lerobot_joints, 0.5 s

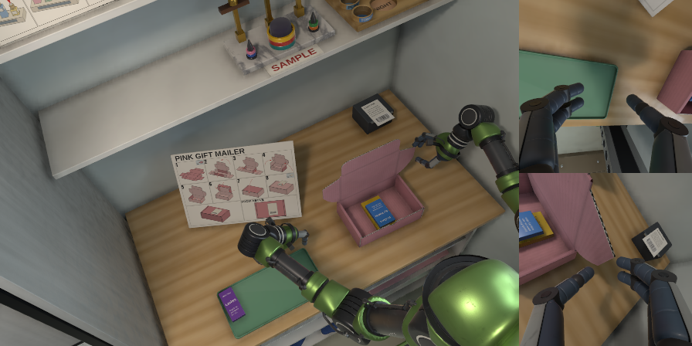R joints 11 16 86 33 -108 9, 638 -209 169, 60 31 -74, 77 -45 44, 32, tips 0 -25 145, 12 24 147, -12 24 146. L joints 24 20 73 50 -107 81, 551 317 114, 0 -20 -98, 10 -98 20, 60, tips 0 39 146, 12 -38 147, -12 -38 147. Torso joints 717. Base. Camera 14 487 1411, 55 -13 -83, -42 -90 -14
{"right_j1.pos": 10.7, "right_j2.pos": 16.2, "right_j3.pos": 86.2, "right_j4.pos": 32.6, "right_j5.pos": -108.0, "right_j6.pos": 8.9, "right_grip.pos": 25, "right_thumb_x.pos": 0.0, "right_thumb_y.pos": -24.9, "right_thumb_z.pos": 145.1, "right_index_x.pos": 11.5, "right_index_y.pos": 23.9, "right_index_z.pos": 146.7, "right_middle_x.pos": -11.5, "right_middle_y.pos": 24.2, "right_middle_z.pos": 146.3, "left_j1.pos": 24.3, "left_j2.pos": 20.0, "left_j3.pos": 73.2, "left_j4.pos": 50.4, "left_j5.pos": -107.4, "left_j6.pos": 81.4, "left_grip.pos": 48, "left_thumb_x.pos": 0.0, "left_thumb_y.pos": 39.1, "left_thumb_z.pos": 145.7, "left_index_x.pos": 11.5, "left_index_y.pos": -38.4, "left_index_z.pos": 146.5, "left_middle_x.pos": -11.5, "left_middle_y.pos": -38.5, "left_middle_z.pos": 146.7, "t1.pos": 716.9, "forward.pos": 0.0, "left.pos": 0.0, "turn_left.pos": 0.0}

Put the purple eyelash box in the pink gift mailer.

{"right_j1.pos": 10.6, "right_j2.pos": 16.2, "right_j3.pos": 86.2, "right_j4.pos": 32.5, "right_j5.pos": -108.0, "right_j6.pos": 9.0, "right_grip.pos": 25, "right_thumb_x.pos": 0.0, "right_thumb_y.pos": -25.1, "right_thumb_z.pos": 145.1, "right_index_x.pos": 11.5, "right_index_y.pos": 23.9, "right_index_z.pos": 146.1, "right_middle_x.pos": -11.5, "right_middle_y.pos": 23.5, "right_middle_z.pos": 146.0, "left_j1.pos": 41.5, "left_j2.pos": 30.2, "left_j3.pos": 52.9, "left_j4.pos": 39.2, "left_j5.pos": -105.9, "left_j6.pos": 56.3, "left_grip.pos": 48, "left_thumb_x.pos": 0.0, "left_thumb_y.pos": 39.3, "left_thumb_z.pos": 145.8, "left_index_x.pos": 11.5, "left_index_y.pos": -38.4, "left_index_z.pos": 147.2, "left_middle_x.pos": -11.5, "left_middle_y.pos": -38.1, "left_middle_z.pos": 147.2, "t1.pos": 716.9, "forward.pos": -0.1, "left.pos": 0.1, "turn_left.pos": 0.0}
